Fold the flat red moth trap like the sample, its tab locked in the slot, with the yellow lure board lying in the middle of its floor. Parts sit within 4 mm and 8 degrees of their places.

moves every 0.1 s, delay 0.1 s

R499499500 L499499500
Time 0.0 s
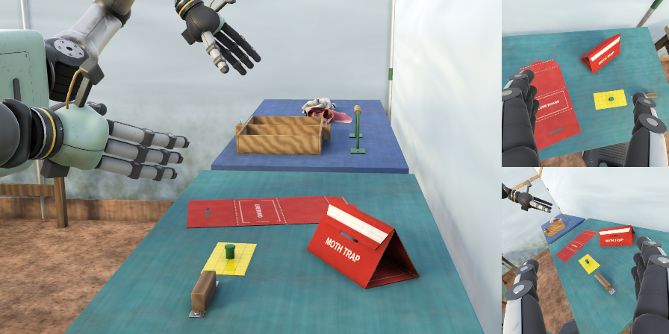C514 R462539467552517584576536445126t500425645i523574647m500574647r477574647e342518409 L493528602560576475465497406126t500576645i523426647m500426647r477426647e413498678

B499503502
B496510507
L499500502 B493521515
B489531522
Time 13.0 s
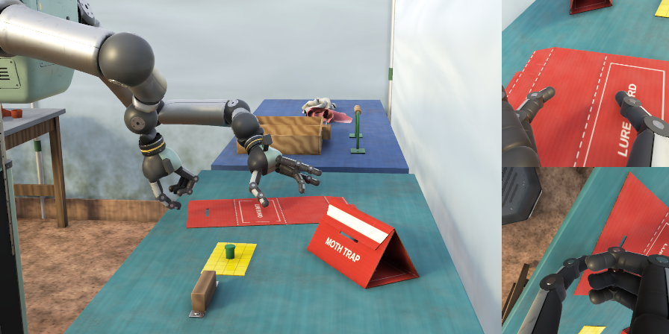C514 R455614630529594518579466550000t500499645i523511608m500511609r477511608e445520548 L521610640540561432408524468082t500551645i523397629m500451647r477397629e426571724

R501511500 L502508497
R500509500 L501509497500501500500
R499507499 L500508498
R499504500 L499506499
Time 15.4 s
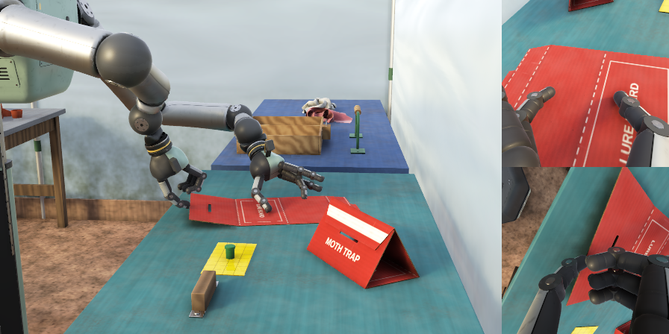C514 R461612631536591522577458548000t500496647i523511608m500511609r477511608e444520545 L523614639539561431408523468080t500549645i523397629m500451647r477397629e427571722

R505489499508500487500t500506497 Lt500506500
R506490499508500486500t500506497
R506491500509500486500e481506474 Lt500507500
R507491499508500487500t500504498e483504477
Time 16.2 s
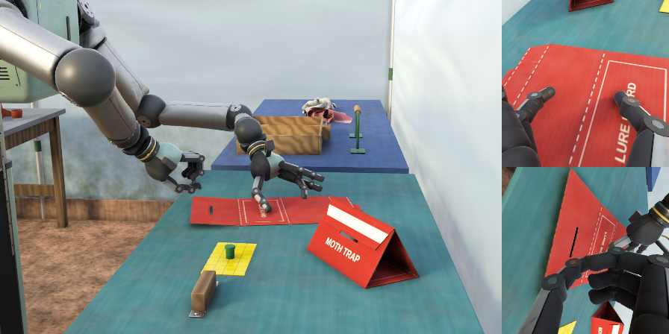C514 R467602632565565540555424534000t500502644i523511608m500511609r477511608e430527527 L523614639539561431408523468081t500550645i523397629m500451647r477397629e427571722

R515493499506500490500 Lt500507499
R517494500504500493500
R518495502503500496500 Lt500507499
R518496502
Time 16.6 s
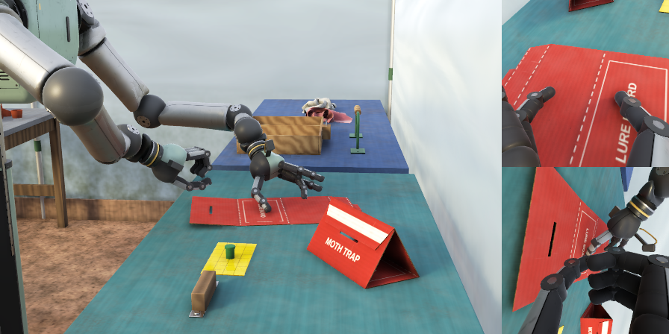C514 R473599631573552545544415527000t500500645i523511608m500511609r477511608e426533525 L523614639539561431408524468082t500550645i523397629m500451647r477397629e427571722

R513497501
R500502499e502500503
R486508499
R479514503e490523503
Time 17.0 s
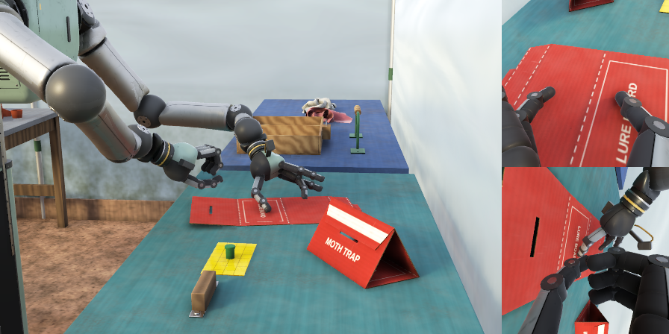C514 R479599632574550546543413526000t500500645i523511608m500511609r477511608e427532526 L523614639539561431408523468082t500551645i523397629m500451647r477397629e427571722

R478517507500500499500e487530506 Lt500506500
R481517510
R485515513
R490513513
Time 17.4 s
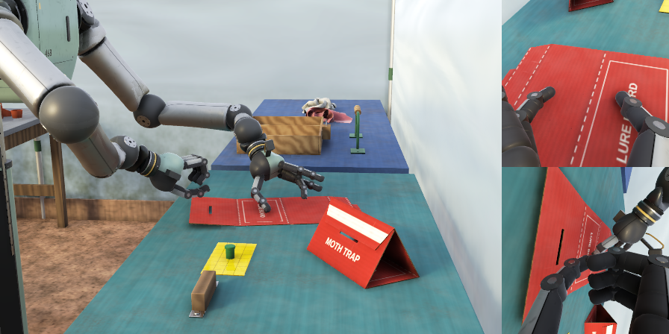C514 R470606634574550546542413526000t500500645i523511608m500511609r477511608e423543528 L522614639539561431408524468083t500552645i523397629m500451647r477397629e427571722

R493509511
R495505505 Lt500505500
hold
hold
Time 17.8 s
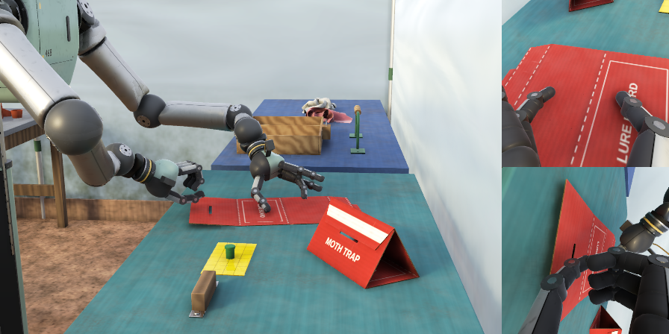C514 R467610639574550546542413526000t500500645i523511608m500511609r477511608e423548533 L523614639539561431408523468083t500552645i523397629m500451647r477397629e427571722

R499499500 Lt500504500
hold
R496499498498500504500
R491500495496500508500
R489500493494500511500
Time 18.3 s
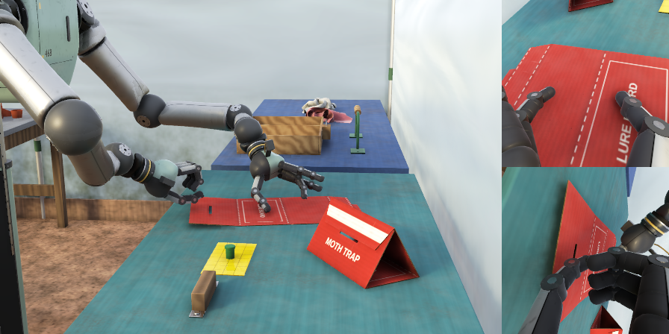C514 R466610638573552545544415527000t500500645i523511608m500511609r477511608e423547533 L522614639539561431408523469083t500551645i523397629m500451647r477397629e427571722

R487500493492500513500 Lt500504500
R489500493492501513500
R491501495493501512500e501495497
R492503495493500511500e502501503 Lt500504500
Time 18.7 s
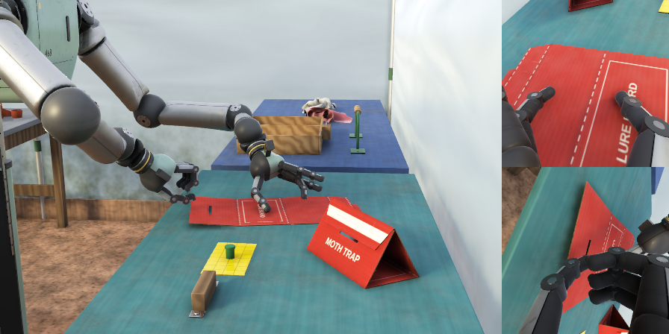C514 R462611636563568539558426535000t500500645i523511608m500511609r477511608e423542528 L522614639539561431408523469083t500551645i523397629m500451647r477397629e427571722

R493503495493500511500e507504510
R493504496493500512500e514502518 Lt500503500
R495504496492500513500e520499525
R496504496491500514500e523497531
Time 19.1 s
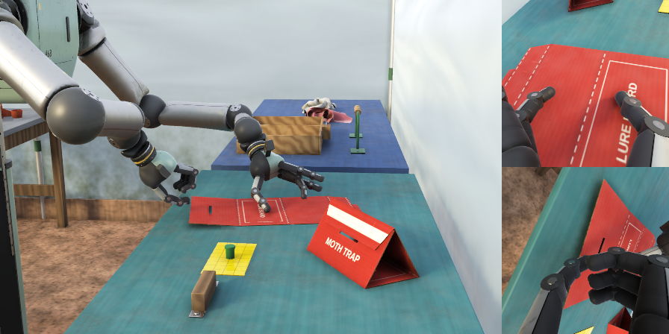C514 R459612634553578533567438540000t500500645i523511608m500511609r477511608e426542532 L522614639539561431408523469082t500551645i523397629m500451647r477397629e427571722

R496506496491501514500
R496508497492501512500 Lt500503500
R497510498494500508500
R499512498497500504500
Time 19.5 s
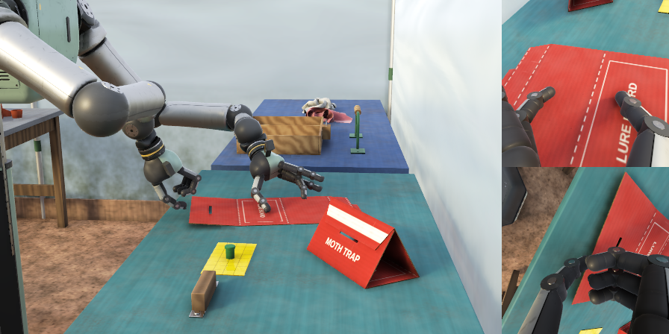C514 R458614632537590523577456546000t500500645i523511608m500511609r477511608e434541542 L522614639539561431408523469082t500551645i523397629m500451647r477397629e427571722

R503511499
R505506500 Lt500502500
R506501500
R507500500
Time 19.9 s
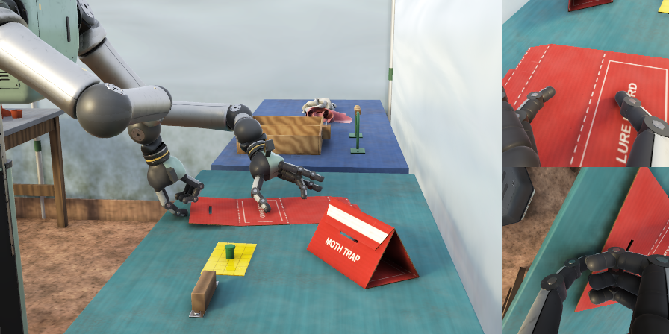C514 R459619631532593519580462547000t500501645i523511608m500511609r477511608e434542544 L522614639539561431408523469082t500551645i523397629m500451647r477397629e427571722

R506497500501500498500
R503492500503500495500
R503489499505500492500
R501488499507500489500
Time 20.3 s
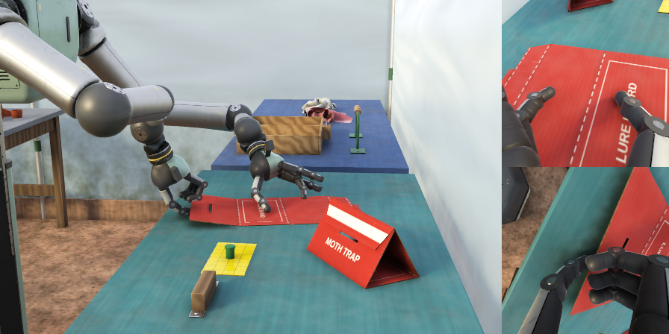C514 R461617632535591521578459547000t500500645i523511608m500511609r477511608e434542543 L522614639539561431408523469082t500551645i523397629m500451647r477397629e427571722

R501488499508500488500
R502488499508499487500 Lt500502500
R504488500508499487500t500500499
R505489500508500487500
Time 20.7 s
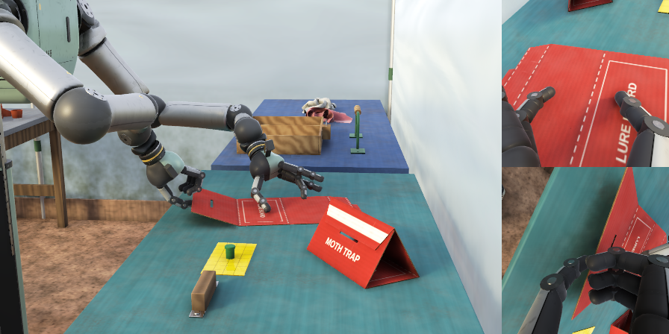C514 R462612632550581530570442542000t500499646i523511608m500511609r477511608e426543532 L522614638539561431408523469082t500551645i523397629m500451647r477397629e427571722

R506489500508500487500t500501499
R508489499508500487500
R511488499508500487500
R514488499507500487500
